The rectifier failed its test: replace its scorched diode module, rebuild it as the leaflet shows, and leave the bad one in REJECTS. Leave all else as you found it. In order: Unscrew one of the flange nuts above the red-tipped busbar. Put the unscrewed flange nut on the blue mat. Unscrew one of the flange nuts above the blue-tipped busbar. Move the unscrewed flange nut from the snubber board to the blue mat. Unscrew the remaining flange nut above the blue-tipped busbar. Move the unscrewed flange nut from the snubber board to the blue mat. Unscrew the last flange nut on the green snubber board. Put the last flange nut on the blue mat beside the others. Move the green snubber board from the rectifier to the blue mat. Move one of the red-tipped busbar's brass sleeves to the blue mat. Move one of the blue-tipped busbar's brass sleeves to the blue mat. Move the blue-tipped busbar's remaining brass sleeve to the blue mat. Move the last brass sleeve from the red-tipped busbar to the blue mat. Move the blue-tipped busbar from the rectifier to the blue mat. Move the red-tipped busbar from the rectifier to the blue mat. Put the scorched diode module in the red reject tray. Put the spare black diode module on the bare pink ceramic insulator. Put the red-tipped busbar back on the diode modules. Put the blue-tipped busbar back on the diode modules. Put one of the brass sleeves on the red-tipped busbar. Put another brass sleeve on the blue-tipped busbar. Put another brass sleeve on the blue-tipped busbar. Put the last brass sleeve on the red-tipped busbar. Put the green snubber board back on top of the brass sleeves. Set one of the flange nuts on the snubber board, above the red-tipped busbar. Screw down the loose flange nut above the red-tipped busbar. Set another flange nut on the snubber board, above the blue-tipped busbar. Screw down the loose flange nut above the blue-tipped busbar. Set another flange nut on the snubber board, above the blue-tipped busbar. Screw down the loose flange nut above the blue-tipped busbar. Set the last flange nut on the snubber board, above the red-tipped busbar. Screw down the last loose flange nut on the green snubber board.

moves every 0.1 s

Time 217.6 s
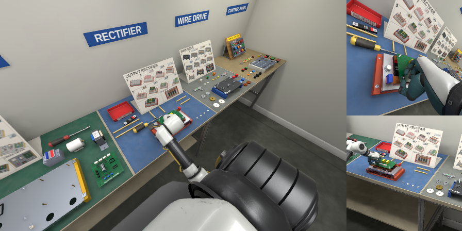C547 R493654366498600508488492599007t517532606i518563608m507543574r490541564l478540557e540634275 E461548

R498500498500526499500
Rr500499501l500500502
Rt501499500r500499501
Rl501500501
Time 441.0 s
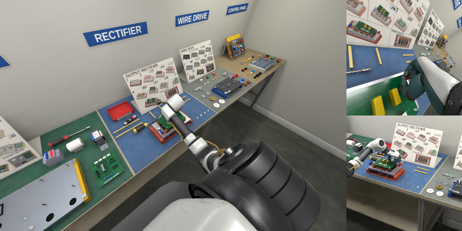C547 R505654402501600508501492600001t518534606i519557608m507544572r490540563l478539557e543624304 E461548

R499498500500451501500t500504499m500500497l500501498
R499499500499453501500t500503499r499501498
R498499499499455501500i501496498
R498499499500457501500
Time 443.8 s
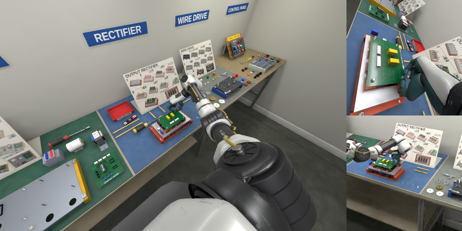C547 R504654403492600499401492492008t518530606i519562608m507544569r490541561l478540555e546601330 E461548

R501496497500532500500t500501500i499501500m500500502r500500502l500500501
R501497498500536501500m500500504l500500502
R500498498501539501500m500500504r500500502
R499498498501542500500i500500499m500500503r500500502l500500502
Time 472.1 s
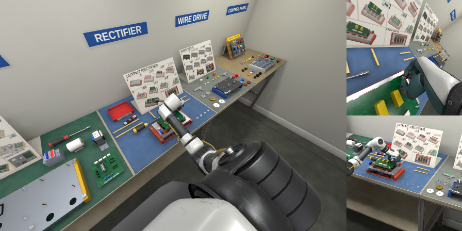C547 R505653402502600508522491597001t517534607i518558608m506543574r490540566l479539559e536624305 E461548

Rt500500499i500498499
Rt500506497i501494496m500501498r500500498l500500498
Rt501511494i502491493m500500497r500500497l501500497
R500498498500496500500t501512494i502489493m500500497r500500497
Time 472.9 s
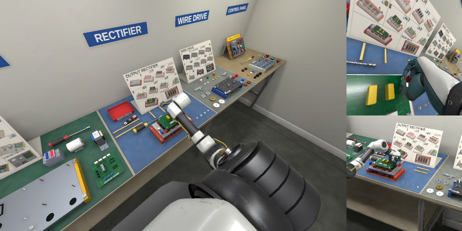C547 R505653403499600508475492597000t518535606i521556609m506543568r490540560l479540555e550622307 E461548

R498499499500454501500
R498499499500456500500t502508496i498492495m500500497r500501498l500501498
R498499498499457500500t502504498i496495497m500501499l500501499
R499499498499457500500t502503499i497497498m500501501r500501501l500500501
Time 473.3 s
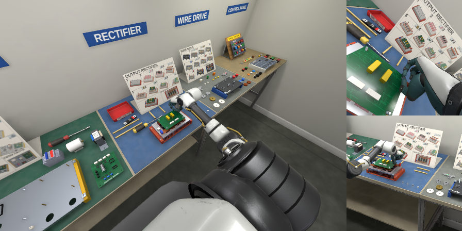C547 R504653403494600505422493562000t516535606i520556608m506544565r490541558l478541552e561612315 E461548

R499499499500457501500
R500499499500459501500t501503499m500500503r500500503l501500503
R499498499500462501500
R499498499500465500500
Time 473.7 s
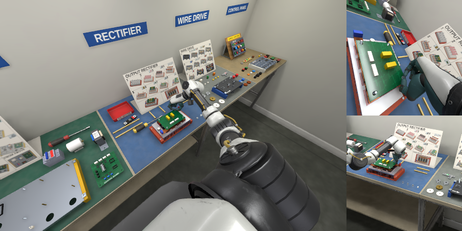C547 R504653402492600501401492510000t517535606i519556608m506544568r490541561l479540555e553605326 E461548

R499498499500469500500
R499498498500481500500
R499498498500492500500
hold
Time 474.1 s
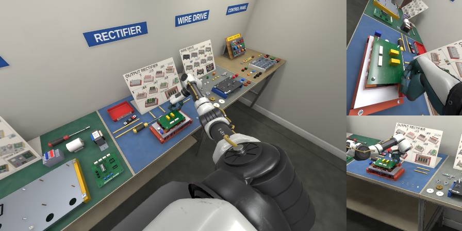C547 R503653402492600498402492481000t517535606i519556608m506544568r490541561l479540556e542598333 E461548

hold
Rt499502499i500496498m500500501
Rt500501500i500499500m500500501
Rt500499500i500501500m500500499
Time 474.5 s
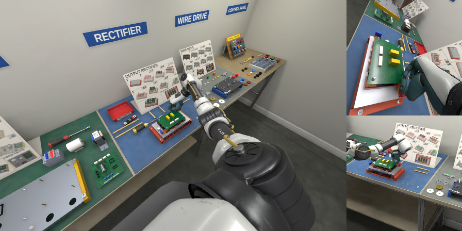C547 R503653402492600498402492480001t517535606i519556609m506544569r490541561l479540556e542598333 E461548

Rt500496501i500504500m500500499
Rt500496500i500505500
Rt500497500
Rt501500500i499503500m500500503r500500502l500499501
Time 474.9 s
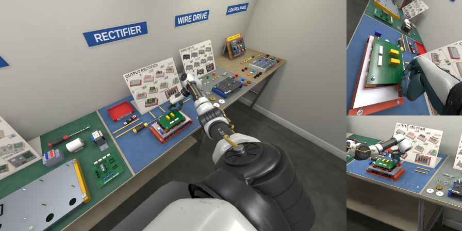C547 R503653402492600498402492480007t517531606i519561609m506544568r490541561l479540556e542598333 E461548

Rm500500504r500499503l500499502
R501498498500503500500t500501500m500500505r500499503l500499503
R501497499500514500500i500500499m500500502r500500502l500500502
R502497499500526500500m500500502r500500502l500500502
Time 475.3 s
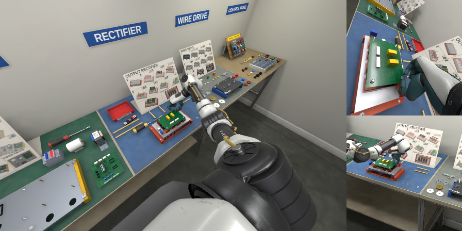C547 R504653402492600499401492493007t517532606i518563608m506544573r490541565l479539559e545600331 E461548

R501496497500532500500
R501496497500535500500
R500497498501539500500m500500501
R500499498501542500500
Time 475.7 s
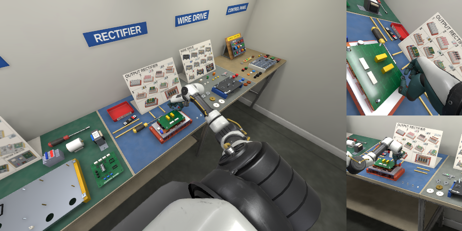C547 R504652403494600503411493545007t517532606i518563608m506543574r490540566l479539560e559608320 E461548

R499498498501542501500
R500498499501542501500
R500499499500543500500
R500500498500545499500
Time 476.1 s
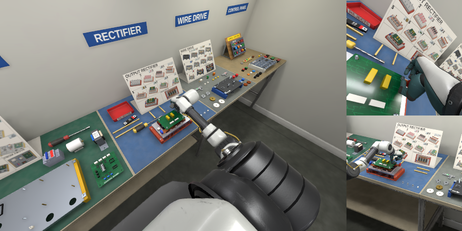C547 R504652403495600507453492588007t517532606i518563608m506543574r490540566l479539560e559617310 E461548

R500501498500547499500
R500501498500550499500
R500501498500549499500
R499500498500531498500
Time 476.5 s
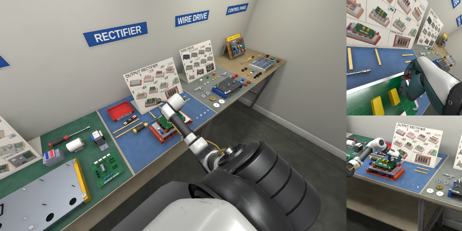C547 R505653402500600509518492598007t517532606i518563608m506543574r490540566l479539560e540624304 E461548

R499500498500512498500
hold
hold
hold
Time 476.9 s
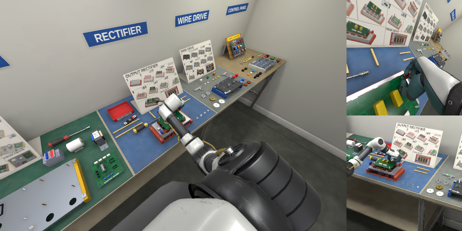C547 R505653402502600508522491597007t517532606i518563608m506543574r490540566l479539560e536624304 E461548

R499498499t500501500i500499500
Rt500505500i500495500
hold
Ri500495500
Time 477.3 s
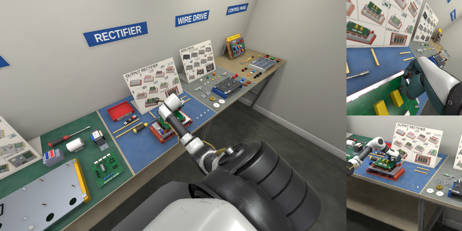C547 R505653402502600508522491597002t517535607i518559608m506543574r490540566l479539560e536624304 E461548

Rt501498500i501495500
Ri501495500
Rt500501498i500498498
Rt500504498i500497497m500500498r500500498l500500498
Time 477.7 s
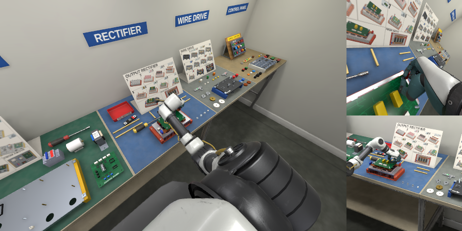C547 R505653402502600508522492597002t518533606i519556608m506543574r490540566l479539559e536624304 E461548

Rt500507498i501495497m500500497r500500497
R499498499500486500500t500505498m500500497l501500497
R499499500500465500500t500505498i501494497m500500497r500500497
R500499500500452500500m500500497l500501498
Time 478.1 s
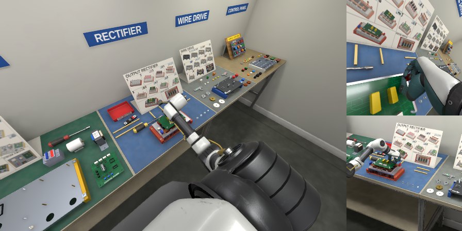C547 R505653403500600508490492599001t517534606i518557608m506544570r490540562l479539556e543624305 E461548

R500499500500451501500t501503499i501495498r500501498
R499499500500453501500
R499499499499455501500
R499499499499457500500
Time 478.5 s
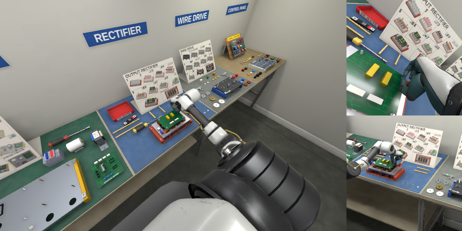C547 R504653403495600506431492572001t518534606i519557609m506544569r490541561l478540555e559615311 E461548

R499499499499458500500
R499499499500458501500
R499499499500457501500
R499499499500465501500
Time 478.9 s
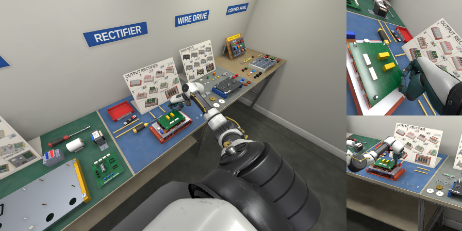C547 R504653403492600502402492520001t518534606i519557609m506544569r490541561l478540555e557607322 E461548

R499498498499482501500
R499498498499495500500
hold
hold
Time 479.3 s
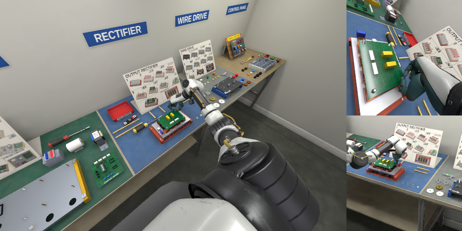C547 R503653402492600500401492511001t518534606i519556609m506544569r490541561l478540555e553605326 E461548

Rt500502499i500498498
Rt501500500i500500499
Rt500498500i500502500
Rt500495501i500504500
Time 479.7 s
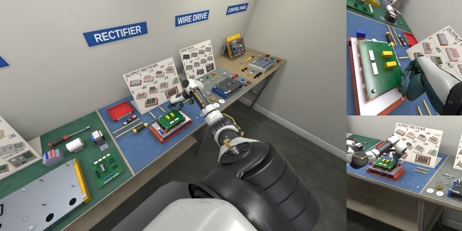C547 R503653402492600500401492511003t518533606i519558608m506544569r490541561l478540555e553605326 E461548

Rt500496500i500504500
Rt500499500i500505500m500500502r500500502l500500501
Ri499503500m500500504r500499503l500499502
Rt499502500i499501500m500500504l501499503
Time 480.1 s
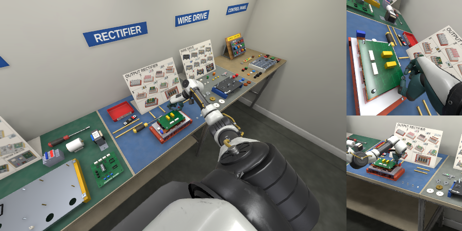C547 R503653402492600500401492511008t518530607i518563608m506543571r491540563l478540557e553605326 E461548

R501498499501509500500m500500503r500500502
R501497499501525500500m500500502r500500502l500500502
R502497498500537500500
R501496497500542500500
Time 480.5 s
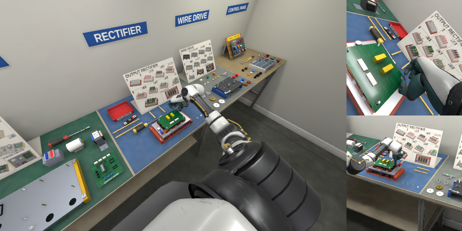C547 R504652403493600503412492547006t517532607i518563608m506543574r491540565l478539559e560608319 E461548

R500497497501542500500
R499499498501542500500
R499501498501544500500r499500501
R499502499501543500500
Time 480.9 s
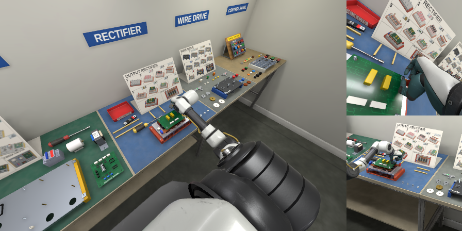C547 R504652403496600508456491589006t517532607i518563608m506543574r490540566l478539559e558617309 E461548

R500501498500530499500
R500499499500513499500
hold
hold
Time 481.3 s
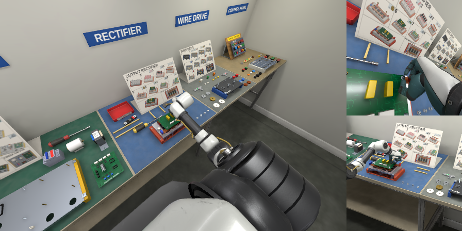C547 R505653403498600508473491596006t517532607i518563608m506543574r490540566l478539559e552621306 E461548

R499499499500492500500
R498499499500486500500
R499498499500489500500
R500498499500495500500
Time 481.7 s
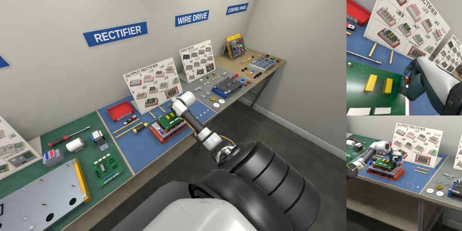C547 R504653403496600508461491592006t517532607i518563608m506543574r490540566l478539559e554620307 E461548

hold
hold
Rt501505500i501494500
hold
Rt500504500i501494500
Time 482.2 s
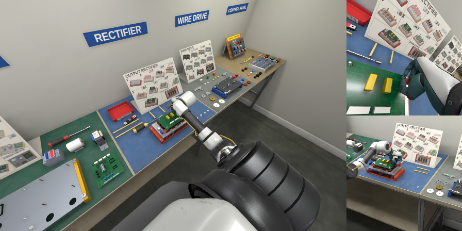C547 R505653403497600508460492591002t518534607i518558608m506543574r490540566l478539559e555619308 E461548

Rt500498499i501494499
Rt500501497i500495497r500500499
Rt500502498m500500498r500500498l501500498
R499499499500497500500t501505498i501496497m500500497r500500497
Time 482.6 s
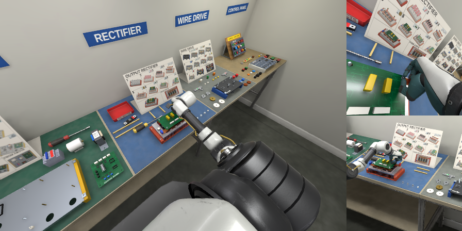C547 R505653403497600508460492591001t518534606i518556608m506543573r490540565l479539559e555619307 E461548

R499499499500482500500i501496498l500500498
R499499499500466500500m500500498r500501498
R499499500500459500500t500503499l500500499
R498499500500457500500
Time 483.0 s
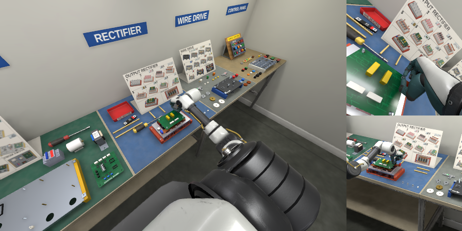C547 R504653403494600506428492569001t518534606i519557608m506543570r490541563l478540557e561613313 E461548

R498499499500457500500
R498499499499457500500
R498499499499459501500
R498499499500463501500
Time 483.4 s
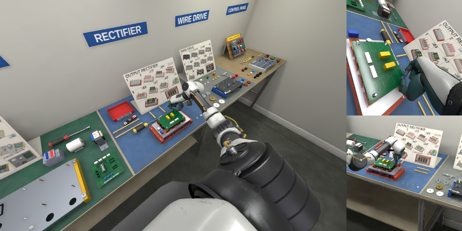C547 R504653403492600501401492515001t518534606i519557608m506543570r490541562l478540557e554605325 E461548

R499499498500467500500
R499498497500475500500
hold
R499498498499497500500
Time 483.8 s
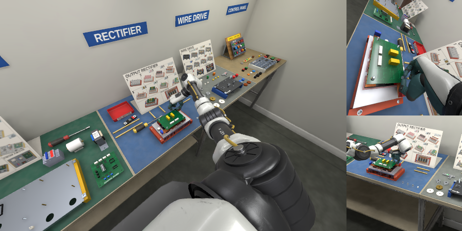C547 R503653402491600499402491481001t518534606i519557608m506543570r490541562l478540557e542598333 E461548

hold
hold
hold
hold
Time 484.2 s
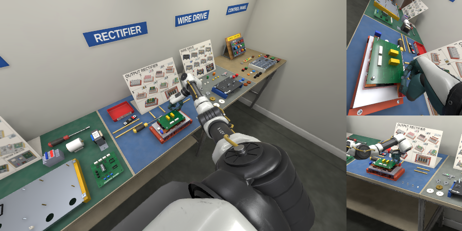C547 R503653402492600498402491480001t518534606i519557608m506543570r490541562l478540557e541598333 E461548

hold
R500498497
hold
hold
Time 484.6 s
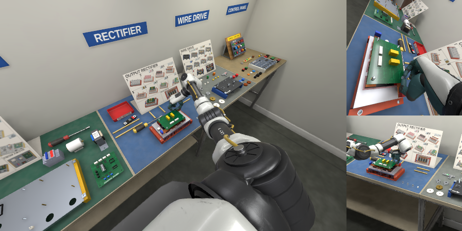C547 R503653402492600498402491480001t517534606i519557608m506543570r490541562l478540557e541598333 E461548

Rt501503499
Rt500501500i500498499
Rt500499500i500501500
Rt500497501i500503500
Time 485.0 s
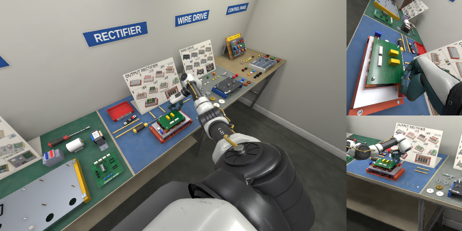C547 R503653402492600498402491481002t517534606i519557608m506543570r490541562l478540557e541598333 E461548

Rt500495501i500504500
Rt500497500
Rt500500499i499503500m500500502r500500502l500500501
Rm500500503l500500502
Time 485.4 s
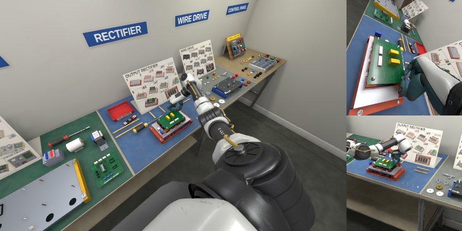C547 R503653402492600498402491481007t517531606i518561608m506543571r490541563l478540557e541598333 E461548

Rt500501500m500500503r500500502
R500497499501508500500r500500502
R501497499501521499500i500500499m500500501l501500501
R502496498500529499500r500499501
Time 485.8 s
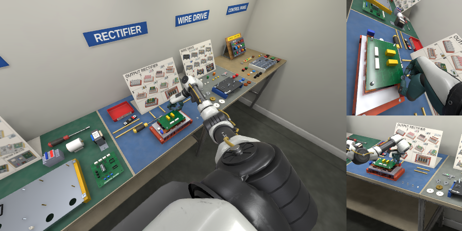C547 R504653402493600500400493499007t517531606i518562608m507543574r490541566l479539559e547602329 E461548

R501496497500533500500
R501497498501537501500
R500499498501540501500
R500500498500542501500
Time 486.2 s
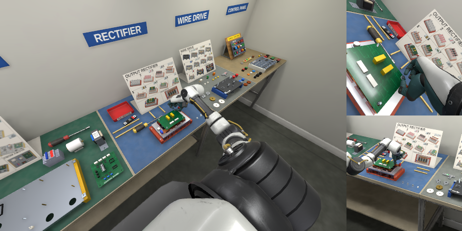C547 R504652403493600504414492551007t517531606i518562608m507543574r490540566l479539559e560609319 E461548

R499501498500543500500
R499501498501540500500
R499500499501525500500
hold
